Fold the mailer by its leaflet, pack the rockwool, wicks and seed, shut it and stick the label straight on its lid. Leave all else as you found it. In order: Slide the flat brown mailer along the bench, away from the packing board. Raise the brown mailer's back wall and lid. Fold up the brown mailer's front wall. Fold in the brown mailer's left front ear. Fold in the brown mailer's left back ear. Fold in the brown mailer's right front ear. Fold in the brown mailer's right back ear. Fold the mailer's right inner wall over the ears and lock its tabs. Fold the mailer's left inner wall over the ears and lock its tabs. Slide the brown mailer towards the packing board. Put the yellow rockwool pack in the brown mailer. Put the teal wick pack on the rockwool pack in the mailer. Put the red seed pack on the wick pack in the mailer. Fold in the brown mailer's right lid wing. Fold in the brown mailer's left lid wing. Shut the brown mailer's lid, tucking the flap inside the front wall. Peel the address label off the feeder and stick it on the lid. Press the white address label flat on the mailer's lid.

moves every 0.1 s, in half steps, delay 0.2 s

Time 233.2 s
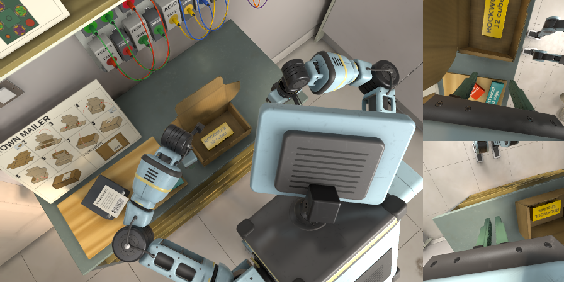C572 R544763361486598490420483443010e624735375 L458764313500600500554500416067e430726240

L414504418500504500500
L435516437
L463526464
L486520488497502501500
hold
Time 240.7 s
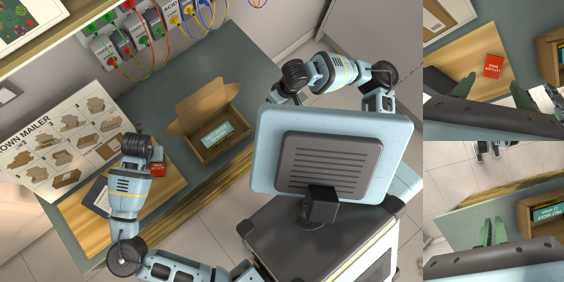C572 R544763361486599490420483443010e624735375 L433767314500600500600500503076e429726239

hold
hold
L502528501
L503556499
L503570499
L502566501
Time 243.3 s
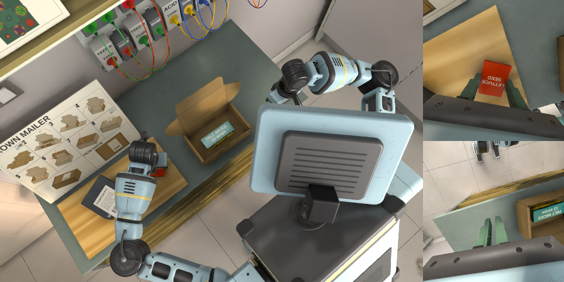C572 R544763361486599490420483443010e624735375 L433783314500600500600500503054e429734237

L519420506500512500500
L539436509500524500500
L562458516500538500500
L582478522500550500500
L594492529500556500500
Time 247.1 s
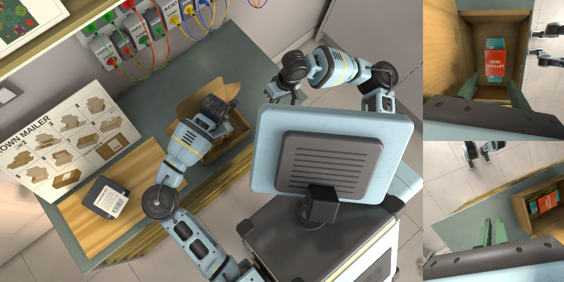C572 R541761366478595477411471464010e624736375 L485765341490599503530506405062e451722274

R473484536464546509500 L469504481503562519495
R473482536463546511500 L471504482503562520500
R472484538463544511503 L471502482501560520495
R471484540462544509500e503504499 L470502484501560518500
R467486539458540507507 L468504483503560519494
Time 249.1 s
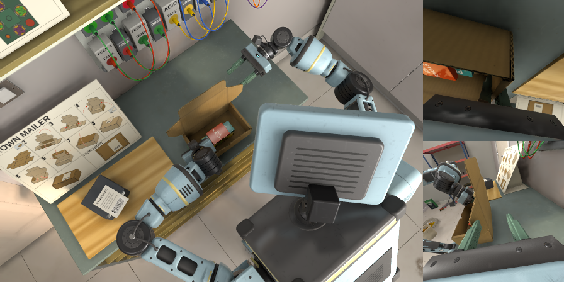C572 R507751385423531444441501581056e611751374 L465783334465581547419500441009e433731250

R483500452
R470500456502500501497
R464500462502500501483 L500500500500500500500
R459500468
R455500473500500500484
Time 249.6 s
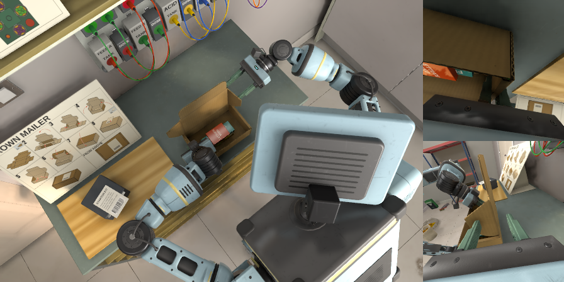C572 R503751372423531444441500581043e614752374 L464783333465581547420500441009e433731250

R456500476
R462500481500500500487
R478500489
R491500494
hold
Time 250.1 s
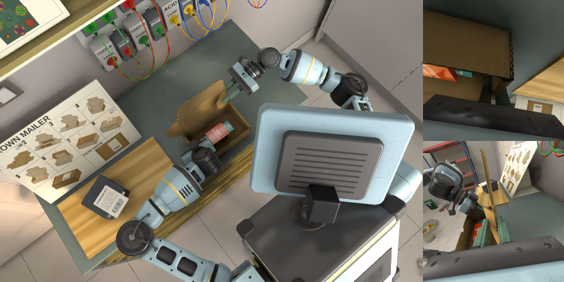C572 R493751367424531443440500580017e606753374 L464783333465581547420500441009e433731249

R500500500500502500491
R500500500500502500491
R500500500
hold
hold
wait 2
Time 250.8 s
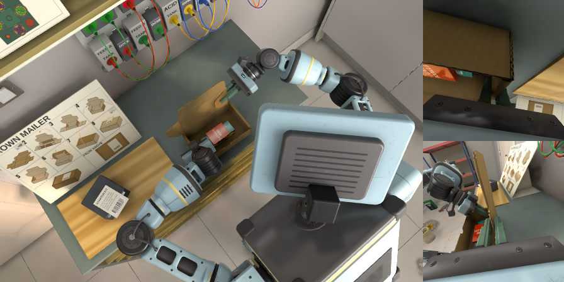C572 R493751366423531444441500581008e607753374 L464783333465581548419500441009e433731249

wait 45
L500498500500500500510
L500496500500500500517
hold
L501492498
L503470497
L504446495
L503428488
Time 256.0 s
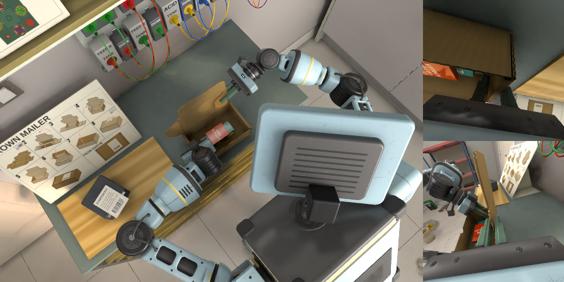C572 R493751366423531444441500581008e607753374 L465781333465581547419500441026e433729249

L499422482
L494440483499496493500
L488462487496490483497
L478476489495482470500
L472480489494476457495
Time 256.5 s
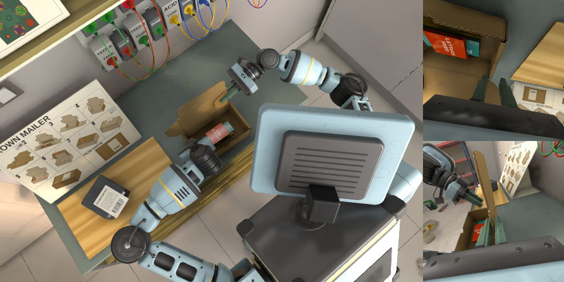C572 R493751366423531444441500581008e607753374 L464764330468582546421503439026e432721245

L468486489492472449500
L469490492493472448497
L469492492494470446500
L469494492494470446500
L468494494491470447500e494514478
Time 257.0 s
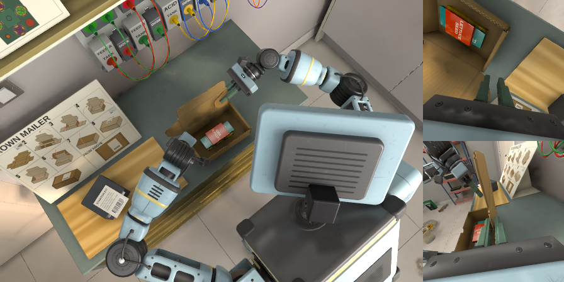C572 R493751366423531444441500581008e607753374 L457759327496593537444528422018e429725237

L470494494491470447497e495514481
Re502494501 L469492496493470448500e493518486
L468492500493470448500e497524490
L467492506490468449500e500520496
L470494512490468451503e500516504
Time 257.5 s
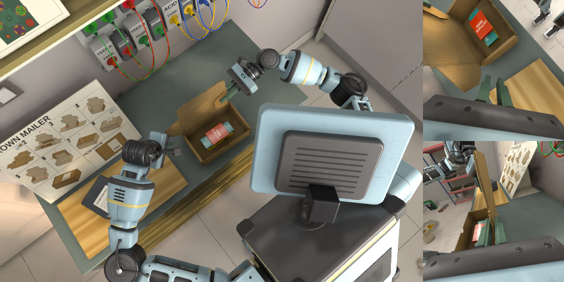C572 R493751366423531444441500581008e607752374 L448757325532588534486540409015e428730232

L471494519490470455500
L473492524489470457508
L475492531488470461500
R500500500 L475492540486470464509
L477490551483468463500
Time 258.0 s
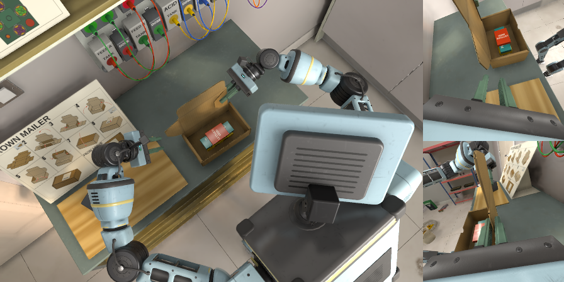C572 R493751366423531444441500581008e607752374 L440755330557572540529528408023e429734237

L479490558483466461503
L499492558486472471500
L519496549490482481507
L535498525497492492500
L540500497501496498510
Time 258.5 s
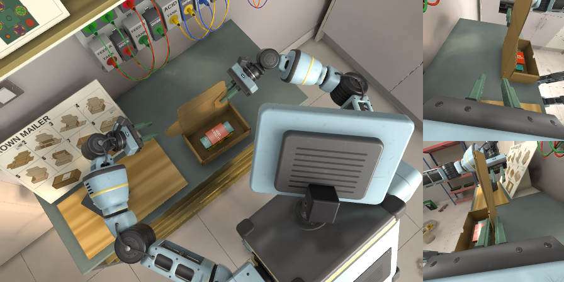C572 R493751366423531444441500581008e607752374 L436753342566559547556503417035e433734248

L540500475
L539500468500500500506
L543500472
R499500502499500502495 L552500484
R497500501499502502495 L555500498e496498488
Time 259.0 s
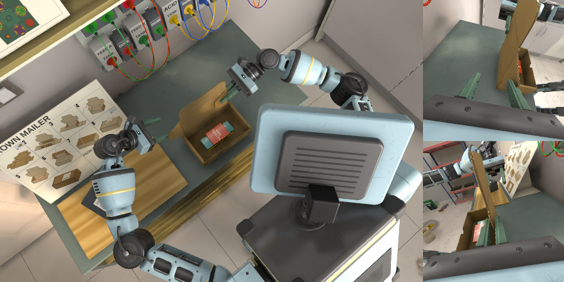C572 R493751366424531444441500581010e607752374 L447753341566557549560500420058e430737240

R496500499500502500494 L553500513500502500493e502496505
R496500499500502500495 L551500525e506496522
R497500501500504500495 L546500531500500500474
L540502533
L533498530500500500479
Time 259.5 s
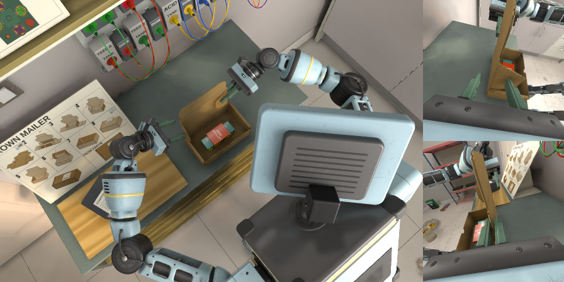C572 R494751366424531443440500580007e606752374 L459753342566558548559500419051e430737240

L518500520
L505500509
hold
L502500501502500501491
hold
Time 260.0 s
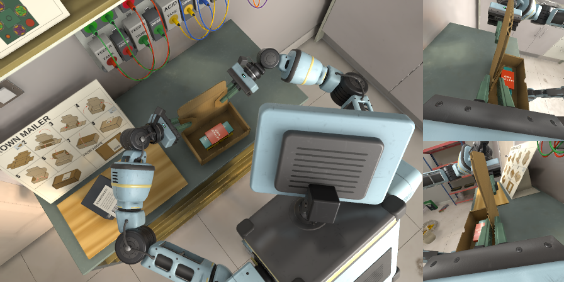C572 R494751367423531444441500581007e607752374 L466753348566558548559500419017e432736246

R497500501 L499500502500498500497
hold
hold
hold
L498500495502498501522
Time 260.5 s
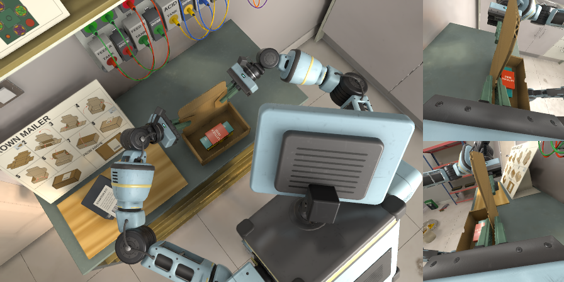C572 R493751366424531443440500580007e607752374 L466753348566558548559499419008e432736246

L491500486502498501527
L475500475
L464498466500500500505
L458494453497500501500
L462488444495500507479
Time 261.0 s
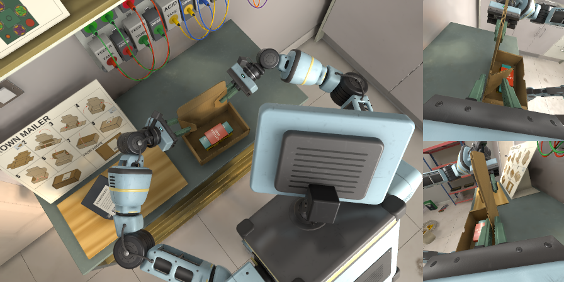C572 R493751367423531444441500581007e607752374 L462753344566558548559500419035e431737243

L483474435491500516500
R503500499503500503500 L507462429488504523486
R512502486522500515500 L525462439496512531500e493452463
R519506473542500530500 L534468453509522538500
R524512467550500537500 L541474467518532542500
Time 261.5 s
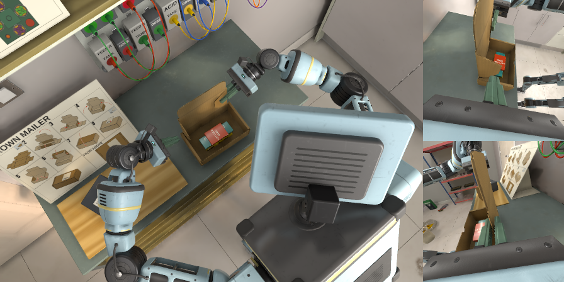C572 R494751366423531445441497581007e607752374 L458747328558569543557503418000e427732231

R526516467552500538500 L545480475522536543500
R523520468553500539500e555524486 L543482478523538544500
R523524470553500539500 L544480481525540545500
R521528474552498538500 L545480484523538544500
R517530479547498534500 L548484487523536544500
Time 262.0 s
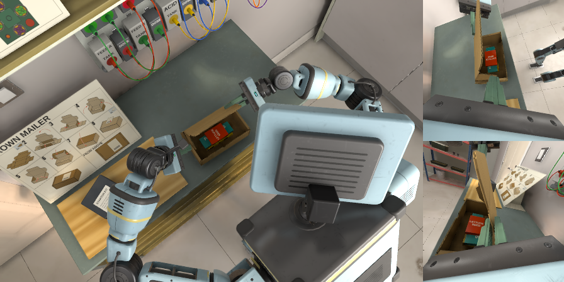C572 R500756357412524460454437563007e624759370 L470740319539582543517539410000e427722227

R509520488530500521500 L554486494524536542500
L558488500522536541500
R500500500 L558492510519532538500e513470538
L560496522516526535500e517466548
L567500537514522534500e526466569
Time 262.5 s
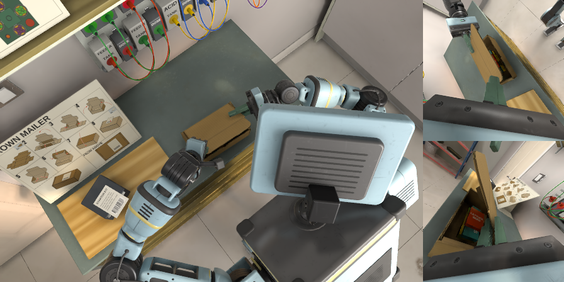C572 R502760354408519465466418546007e629765367 L485736318521584550470554422000e429716233

L577504550514522536500e537464586
L583506557514524536500
L586506560514524536500
L578506553513520533500
L561508542511516526500
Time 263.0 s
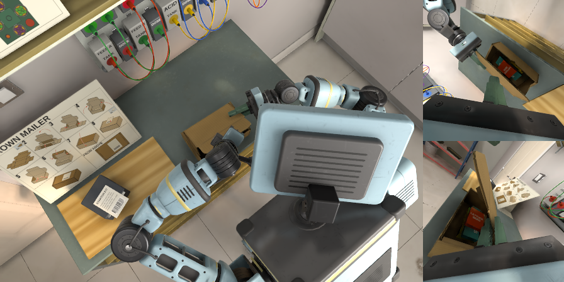C572 R502760354408518465466418546007e628765367 L505737331505581558437548439000e441707256

L530524527507510514500
L505544515
L500556500
L506560491500500500500e496520505
L505564493e494522504
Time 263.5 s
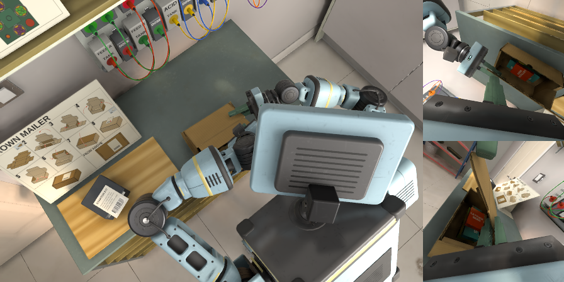C572 R502760354408519465465418546007e628765367 L513744338500579562427542446000e447706265

L500566500e494536509
L488564513e491538505
L482560523e492536503
L474548533
R501496498499500502500 L474538533
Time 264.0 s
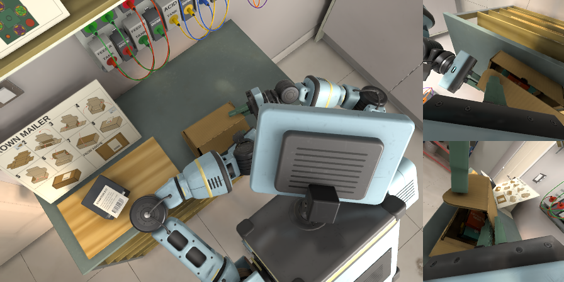C572 R502761354408519465466418545007e629765367 L512761339500578562427542447000e446715267

R501500496506500507500 L481530520
R506512491513498512500 L493518506
R506516490516498513500 L499512497
R506518491518498514500 L501510496
R506518491520500514500 L501510496
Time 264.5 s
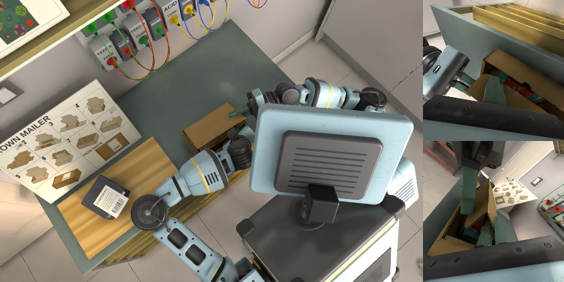C572 R503761353407516466471413540007e629767366 L510767343500579562427542447000e445720267

R505518493516500513500 L502508494
R505512493510498508500 L512494481
L517478468
R501504496 L501462464
L479452466498500499500
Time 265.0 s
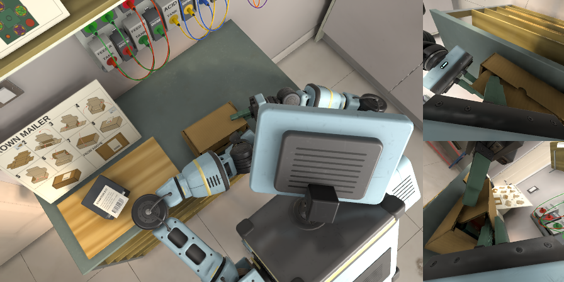C572 R504764352406511467479406528007e631772363 L512767339500579562427542447000e445719267

L452450479492502499500
L436456494480506501500
L433476512465510501500
L441496524457512500500
L464520520468510500500
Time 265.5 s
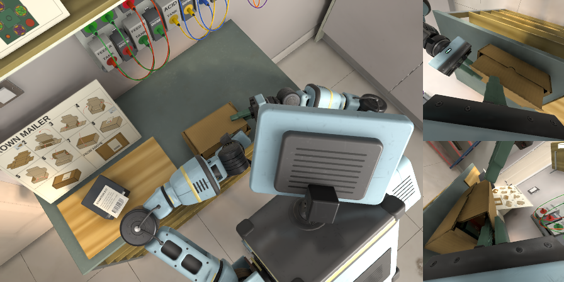C572 R504764352406511467479406528007e631772363 L502756334502584554425537445000e440714259

L484534509483506500500
L496528500
hold
R500494500499500502500
hold
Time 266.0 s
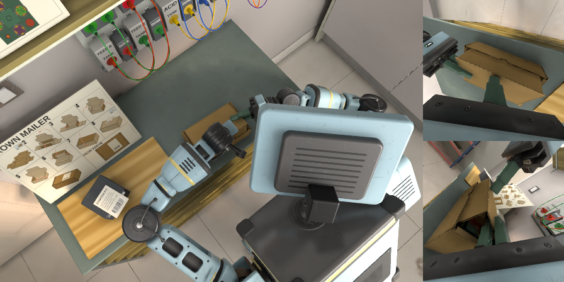C572 R504765352406512468479406527007e631772363 L495760337505593535422526443000e441715261

hold
R512494509499500502511
R525494519
R544494535e538496485
R556500542497500501500e548494483 L498504499
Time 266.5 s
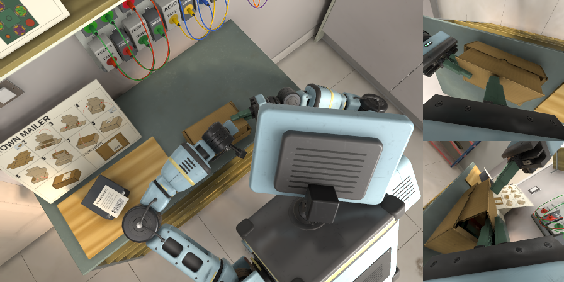C572 R506764354406512468479406527019e633772362 L495761337505593535422526443000e441715261

R558500543498500499500
R552500538496502494500
R539492533488512480500
R528486526481522467500 L500504500
R522482520478524463500 L501520496
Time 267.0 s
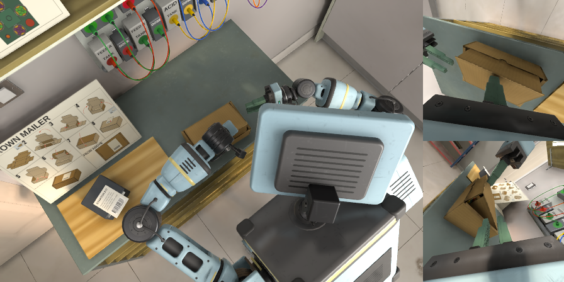C572 R520763364406516470475409532018e645766360 L495761337505593535422526443000e441715261

R517484516480520464500 L504540495
R514488512487512467500 L504546495
R515490510496504468497 L504540495e496514500
R519490507504496469500 L503532497e496510499
R518490503511486472494 L501526496e496512499
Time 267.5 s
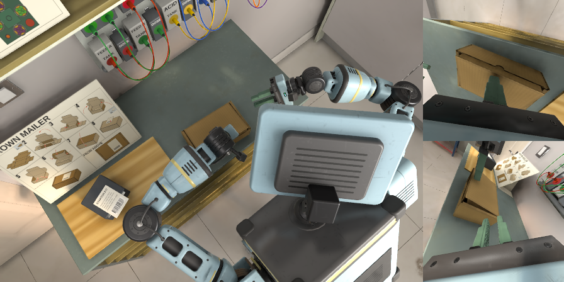C572 R525760368412543481454426548017e648750365 L496769336505593536422526443000e440719261

R520492497519474473500 L501514498e498506499
R522492494526464472500 L501506498
R522492494530458473500
R521498491531456476496
R521496491533454477500
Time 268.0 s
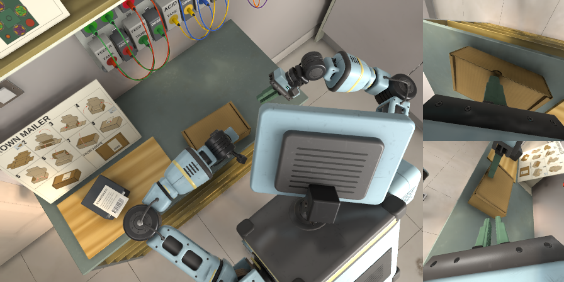C572 R530757368429565474430433524011e642746368 L496772336505593536422526443000e440720261

R519496490534454479500
R519496490532452478500
R521498491532452478495
R521498491532454480500
R519496490529458481500
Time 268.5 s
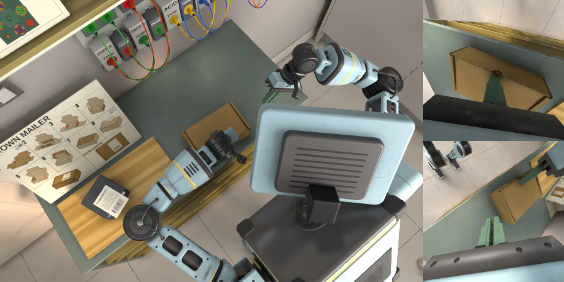C572 R536756366457586473418450471000e630742373 L496773336505593536422526443000e440720261

R511496494518474488500e483480506
Re495488502
hold
hold
L496474500
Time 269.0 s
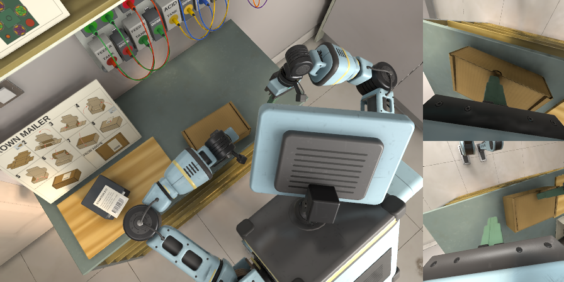C572 R539756364473594480424466444000e624737375 L496773336505593536422526443000e440720261

L484450496499500497510
L454446475500496494507
L426462449499494491508
L408474433500494489500e449504389
L402482426501492487509e454514378
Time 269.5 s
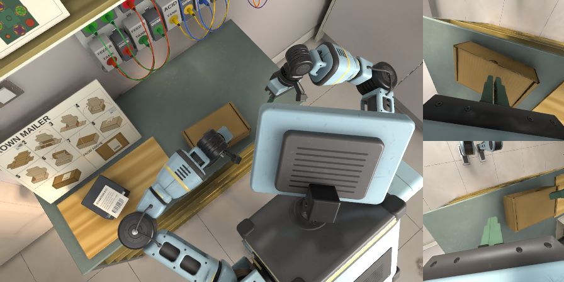C572 R539756365473594480424466445000e624737375 L487763330508593536424529441004e435718251

L399484423501492486500e465516372
L399486423499492487504
L399486423499492487500
L399486423499492487504
L399488423499494487500
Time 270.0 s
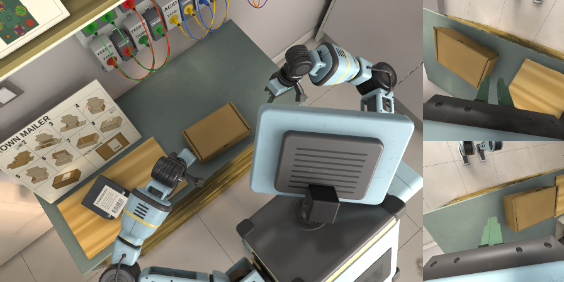C572 R539756364473594480424466445000e624737375 L460758310517591537433538436017e427722218

L399486423501492487504e508512404
L401486424501492487500e513508419
L401486424499492487504e514508432
L403490425501492486500e515510441
L404494427506492485500e517510442
